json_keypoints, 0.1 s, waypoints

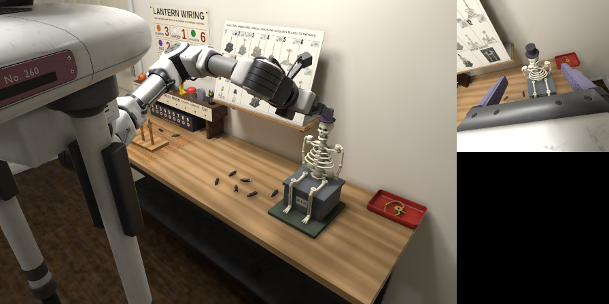R 546 -419 1173, 77 -32 -54, -38 -92 0, 110. Base. Camera -223 -500 1482, 81 31 -50, 35 -94 -2
{"arm": {"points": [452.9, -379.9, 1237.8, 570.8, -358.7, 1172.4, 520.9, -478.7, 1172.7]}, "base": [0.0, 0.0, 0.000]}

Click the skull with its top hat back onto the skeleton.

{"done": true}
